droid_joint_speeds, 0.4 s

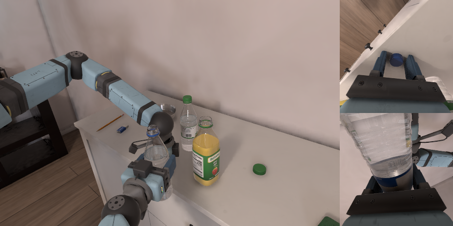R joints 73 -1 -93 91 -21 -28 95, 525 300 160, 42 91 0, -91 42 0, 62. L joints 103 66 -122 107 89 -69 33, 532 436 13, 0 0 -100, 13 99 0, 46. Torso joints 208. Camera 574 -153 538, -2 88 -47, 100 -3 -9

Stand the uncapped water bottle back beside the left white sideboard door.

[0.00, 0.00, 0.00, 0.00, 0.00, 0.00, 0.00, 0.38, 0.12, 0.05, 0.10, 0.06, 0.08, -0.19, -0.56, 0.52, 0.000]
